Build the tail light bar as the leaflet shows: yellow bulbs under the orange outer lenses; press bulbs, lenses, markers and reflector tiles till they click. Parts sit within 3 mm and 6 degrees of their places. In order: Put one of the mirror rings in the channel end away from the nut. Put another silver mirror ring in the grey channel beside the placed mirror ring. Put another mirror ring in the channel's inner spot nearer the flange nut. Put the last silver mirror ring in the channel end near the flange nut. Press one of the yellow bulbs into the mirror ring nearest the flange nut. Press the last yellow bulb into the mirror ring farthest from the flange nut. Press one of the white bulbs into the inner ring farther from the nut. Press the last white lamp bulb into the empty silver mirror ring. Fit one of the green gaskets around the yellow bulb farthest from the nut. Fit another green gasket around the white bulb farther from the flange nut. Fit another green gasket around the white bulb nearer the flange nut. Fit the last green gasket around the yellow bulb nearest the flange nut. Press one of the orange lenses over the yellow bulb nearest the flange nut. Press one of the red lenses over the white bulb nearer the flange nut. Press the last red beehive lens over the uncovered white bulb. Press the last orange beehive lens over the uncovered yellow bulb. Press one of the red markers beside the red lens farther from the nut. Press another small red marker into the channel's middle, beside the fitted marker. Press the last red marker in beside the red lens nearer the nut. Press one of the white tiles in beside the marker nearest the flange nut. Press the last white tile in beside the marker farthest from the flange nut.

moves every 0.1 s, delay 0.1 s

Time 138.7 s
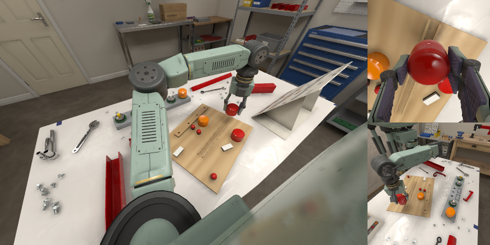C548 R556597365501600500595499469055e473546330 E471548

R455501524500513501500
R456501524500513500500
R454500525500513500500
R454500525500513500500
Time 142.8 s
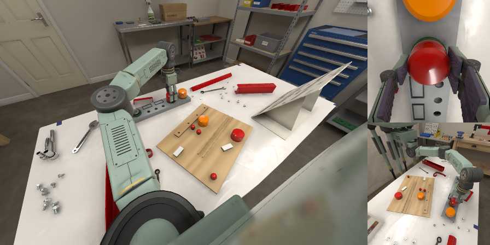C548 R479608406500600500553500415055e446559323 E471548

hold
R500500500
hold
R500504500
R500508500
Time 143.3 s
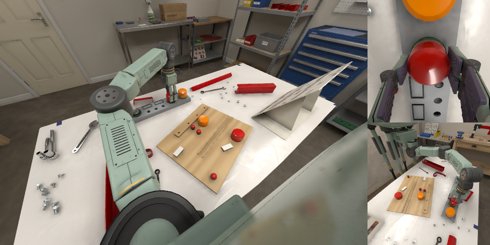C548 R479608406500600500553500415055e446559323 E471548

R500510500
R500513500
R500514500
hold
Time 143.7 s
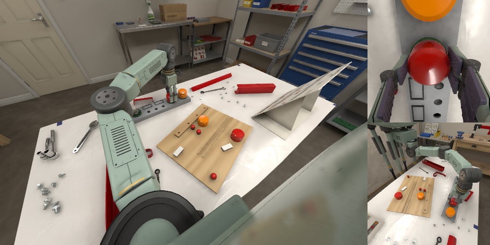C548 R479609407500600501553501415055e445560323 E471548

hold
R500505500
R500499500
R500498500
hold
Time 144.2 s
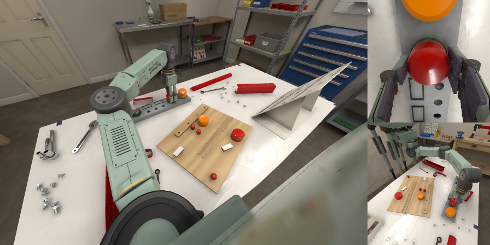C548 R479609406500600501553501415055e445560323 E471548

hold
R500498500499500500514
hold
hold
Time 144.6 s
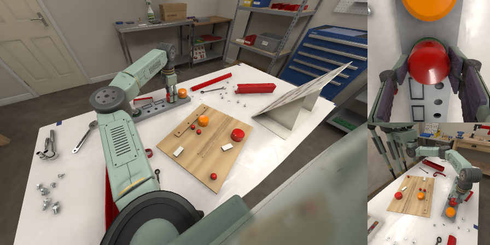C548 R479609406500600501553500415058e445560323 E471548

hold
hold
R500500500
R500493500
R500481500
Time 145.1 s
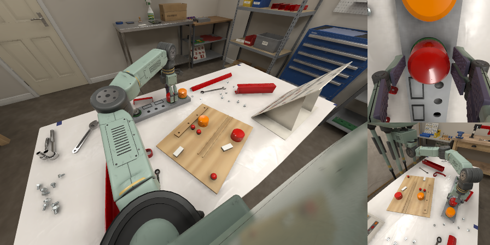C548 R479609406500600500553500415069e446559323 E471548

R508477494
R522482483
R533489473
R540495468e493498495
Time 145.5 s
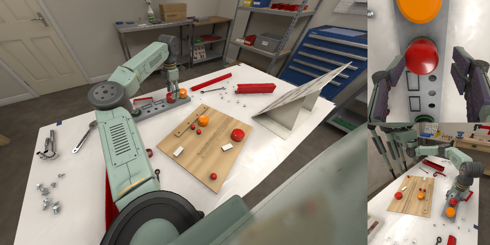C548 R483601403500600500553500415069e446555322 E471548

R542499467e496500497
R543501466e499499499
R544500465
R544499465
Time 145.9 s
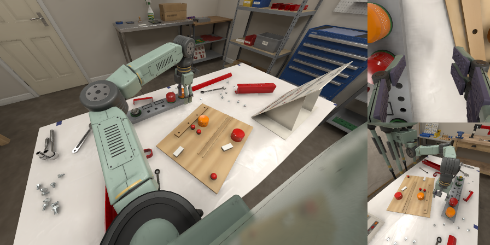C548 R501599388500600500553501415069e444554320 E471548

R543500466
R543500466
R545500466
R543500466
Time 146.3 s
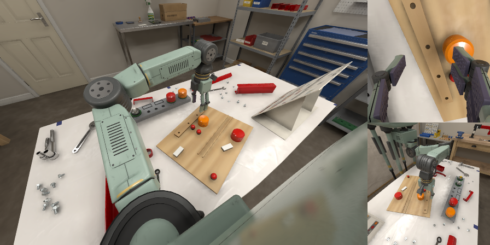C548 R520599373500600500553500415069e447552322 E471548

R543500466
R543500466
R543500466
R543500466
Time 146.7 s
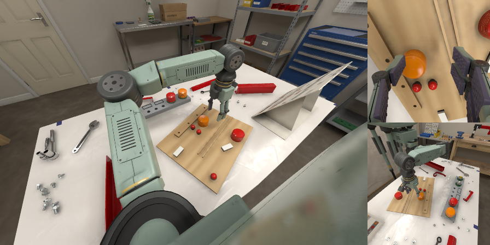C548 R540599358500600500553500415069e456549325 E471548

R540501468500500500500
R536501472
R529503478e523503507
R521506483e515504505
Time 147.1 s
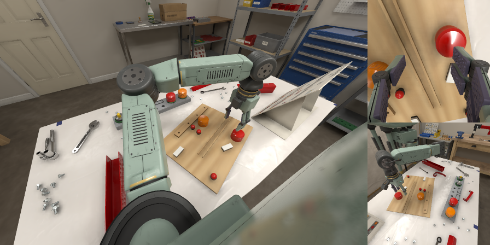C548 R557599344499600500553501415069e469546329 E471548

R513507489
hold
hold
hold
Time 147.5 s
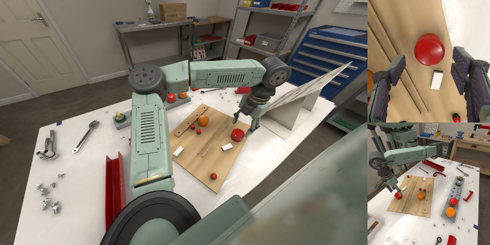C548 R563602339499600500553500415069e474547330 E471548

hold
R501511500
R501522500
R500527499
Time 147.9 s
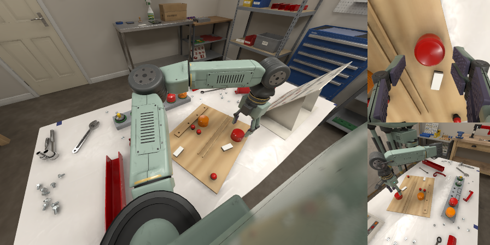C548 R564603339500600500553500415069e474548331 E471548

R500524499
R500519499
R500513500
R500507500
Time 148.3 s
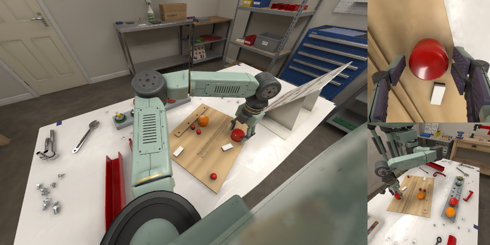C548 R564614339500600500553500415069e474552332 E471548

hold
hold
R500500500500500500460
R500500500500500500460
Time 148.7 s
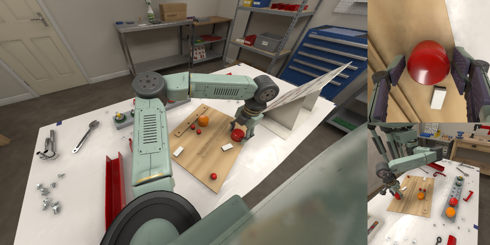C548 R564615339500600500553500415069e474553332 E471548

R500500500500500500460
R500500500500500500460
R500500500500500500460
R500500500500500500490
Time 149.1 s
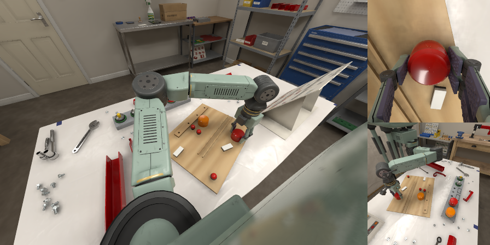C548 R564615339500600500553500415055e474553332 E471548

R500500500500500500490
R500500500500500500490
R500498500
R499488500
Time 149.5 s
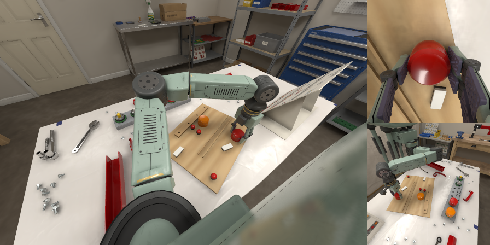C548 R564615339500600500553500415055e474553332 E471548

R498476501
R493465502
R486460505
R472470509
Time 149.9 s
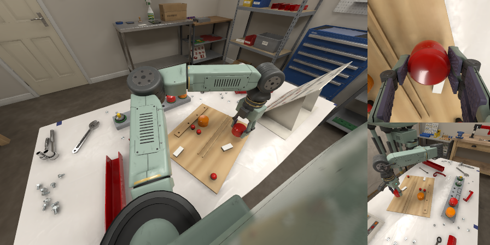C548 R561604339500600500553500415055e472549331 E471548

R459483512
R451494514
R449499514
R450500514e459510484
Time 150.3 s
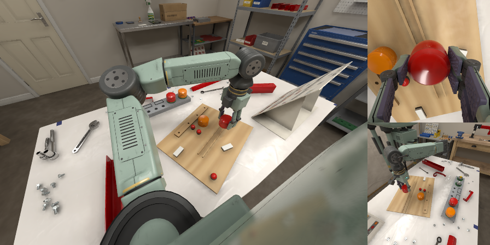C548 R543597345500600500553500415055e458546325 E471548

R450500515
R449500515
R449501514
R449500515
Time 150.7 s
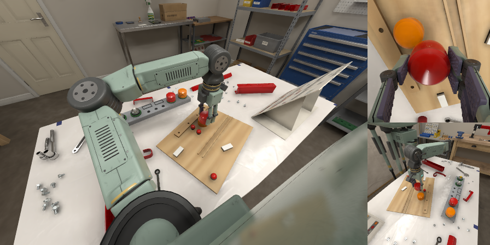C548 R521597351500600500553500415055e441550317 E471548

R450500515
R449500515
R450500514e477500476
R450500514e479492473
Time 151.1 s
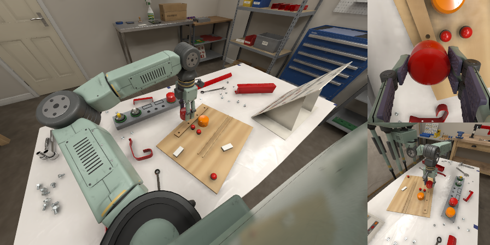C548 R499597357500600500553500415055e428553307 E471548

R449500515e482494476
R449500515
R450501515500500500500
R450500514
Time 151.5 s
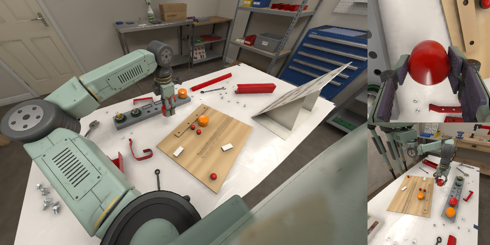C548 R476597364500600500553500415055e419552297 E471548

R449500514
R449500515
R450500515
R450500514
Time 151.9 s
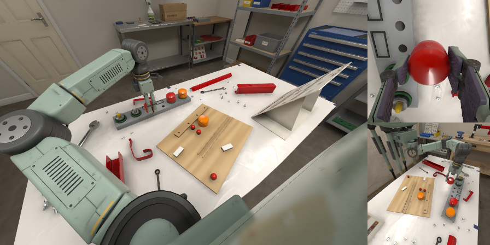C548 R454597370501600500553499415055e415555291 E471548

R452501513
R460505512
R469510510
R483516506
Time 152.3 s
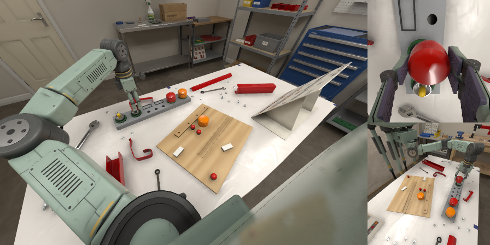C548 R434599376501600500553499415055e414556290 E471548

R495518502
R501511500
R500503500
hold
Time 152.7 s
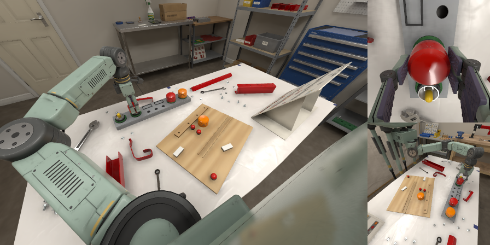C548 R431604377500600500553500415055e413559290 E471548

hold
R500503500
R500506500
R500506500
R500505500
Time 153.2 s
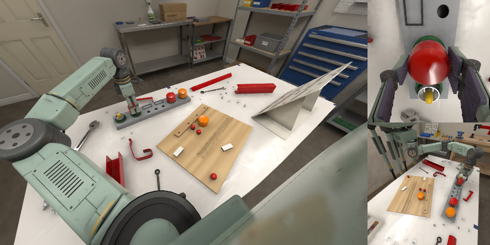C548 R431606377500600500553500415055e413560289 E471548

R500505500
R500505500
hold
hold
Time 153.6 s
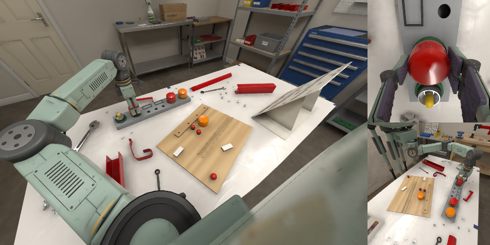C548 R431607377500600500553500415055e412561290 E471548

R501502499
R501501499
hold
R500499501
hold
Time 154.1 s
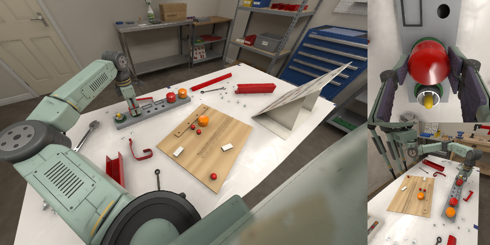C548 R431608376500600500553500415055e412561289 E471548

R499500501
R499500500
R499500499
R500501499
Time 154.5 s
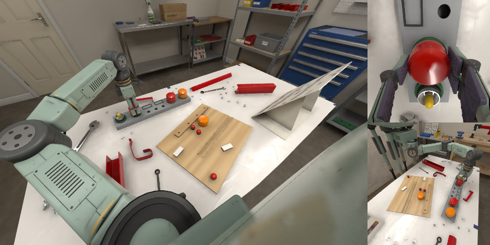C548 R431608377500600500553500415055e412561289 E471548

R500501500
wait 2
R500500500
hold
R500501500
R500505500
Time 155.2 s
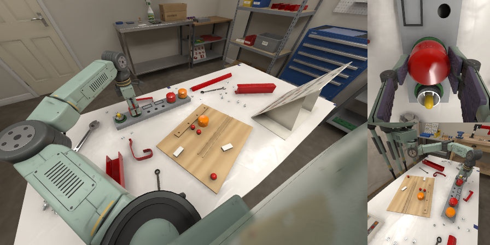C548 R431608376500600500553500415055e412561289 E471548

R500509500
R500510500
R500513500
hold
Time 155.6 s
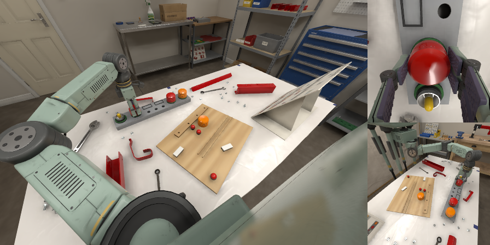C548 R431609377500600501553501415055e412562289 E471548

hold
R500505500
R500499500
R500497500
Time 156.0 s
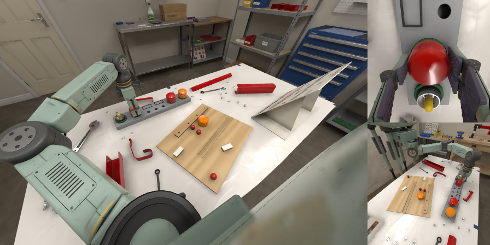C548 R431609376500600500553500415055e412562289 E471548

hold
hold
R500497500500500500514
hold
hold
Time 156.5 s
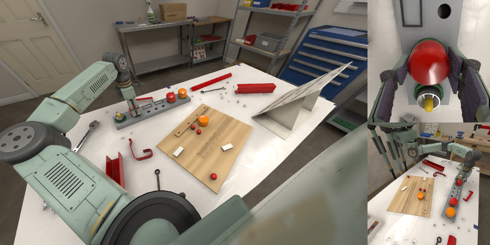C548 R431609376500600501553501415056e412562289 E471548

hold
hold
hold
R500494500
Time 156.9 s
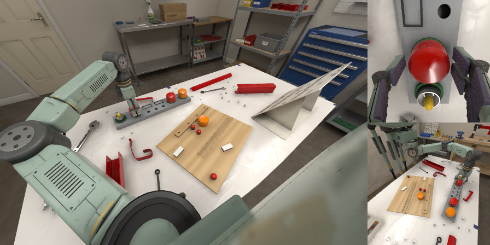C548 R431608376500600500553500415069e412561289 E471548

R500482500
R510477499500501500500
R526482496499503500500
R541490494499505500500
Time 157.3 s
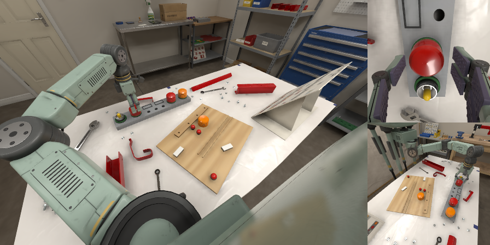C548 R434601376500600500552500415069e413558290 E471548

R550495492500508500500
R552499492500510500500
R554500491500511500500
R554500492500511500500
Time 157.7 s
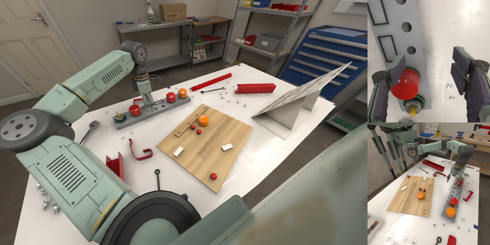C548 R456599373499600500541500409069e416556293 E471548

R554500492500511499500
R554500492499512499500e515503521
R554500492499512499500
R555500492500513499500
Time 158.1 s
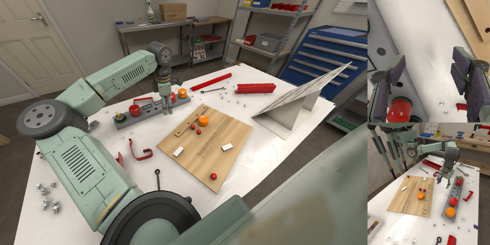C548 R480599369500600500524500403069e421555301 E471548

R553500492500512500500
R553500492500511500500
R554500492500511499500
R551501492500510499500
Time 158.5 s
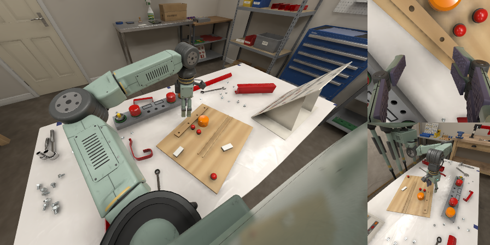C548 R504599366499600500507500400069e431554311 E471548

R545501493500508500500
R535503495500506500500
R527506496500505499500
R516506497500503499500
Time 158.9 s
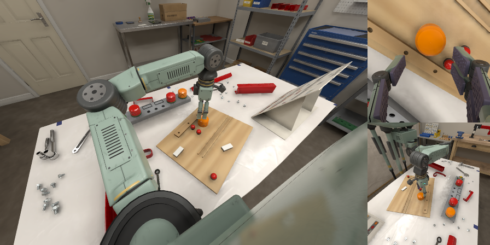C548 R522600363499600500495500400069e443553320 E471548

hold
R501501500
hold
hold
R500511500
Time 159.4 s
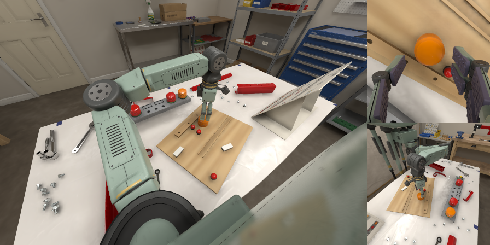C548 R525602362500600500493500400069e445554321 E471548

R500522500
R500526500
R500524500
R500519499
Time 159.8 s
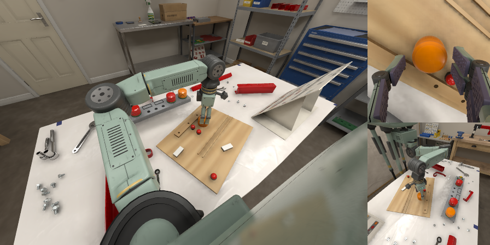C548 R525609362500600500493500400069e445557322 E471548

R500514499
R500507500
hold
hold
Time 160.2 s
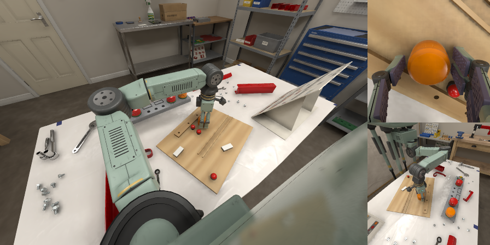C548 R525616362500600500493500400069e444560322 E471548

R500500500500500500460
R500500500500500500460
R500500500500500500460
R500500500500500500460
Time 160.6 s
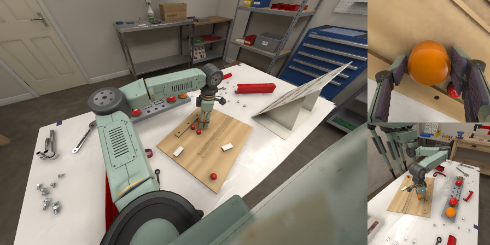C548 R525616362500600500493500400059e444560322 E471548

R500500500500500500460
R500500500500500500490
R500500500500500500490
R500500500500500500490
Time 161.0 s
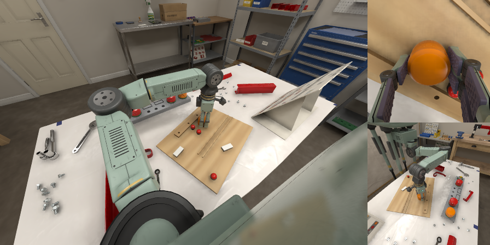C548 R525616362500600500493500400055e444560322 E471548

R500498500
R500488500
R498477500
R493466500500498500500
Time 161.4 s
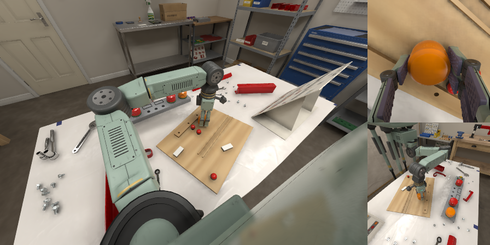C548 R525612362500600500493500400055e444559322 E471548

R486461501500496500500
R472469501500495500500
R459482501499494500500
R451493502499492500500
